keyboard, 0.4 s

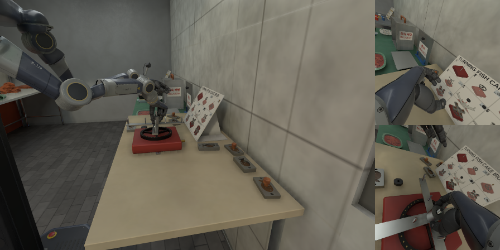R -169 308 977, -12 99 9, 52 -1 85, 27, tips 15 25 125, 25 69 127, 6 65 125, -10 43 56, -22 42 51. L -133 194 1247, 81 57 -11, -14 0 -99, 43, tips 15 -18 124, 24 -75 125, 6 -75 125, -10 -40 66, -21 -40 59. Base. Camera 443, 0 33 95, 100 0 0

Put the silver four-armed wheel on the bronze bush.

R> d1 r1 s1 i1 j2 z17 thumb 0 -12 -1 index 0 10 -1 middle 0 11 0 ring 0 -3 3 little 0 -1 2 L> x1
